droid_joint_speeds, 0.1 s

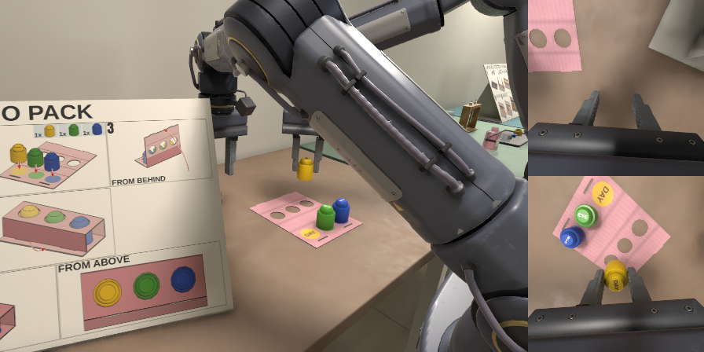R joints -41 41 -24 83 -4 66 76, 493 -45 99, 0 0 -100, 80 60 0, 33. L joints -2 52 27 59 -41 84 17, 598 116 98, 0 2 -100, 22 98 2, 48. Torso joints 430. Base. Camera 103 547 356, 60 -70 -38, -75 -66 4

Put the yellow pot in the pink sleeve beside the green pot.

[-0.56, 0.06, -0.26, 0.27, 0.25, -0.15, 1.48, 0.74, 0.00, 0.00, 0.00, -0.01, 0.00, 0.00, 0.00, 0.56, 0.000, 0.000, 0.000, 0.00]
